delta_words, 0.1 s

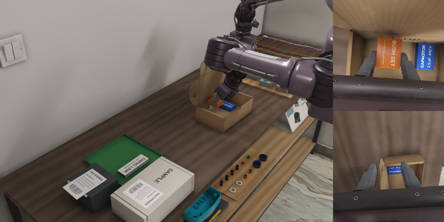R 331 618 1430, 0 100 0, 73 0 -68, 46. L 213 737 1256, -35 88 32, 68 0 73, 44. Base. Camera 823, 0 53 85, 100 1 0

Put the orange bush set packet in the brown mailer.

R right 0 tipaway 0 L left 1 down 35 tipaway 0 close 2 B500500500
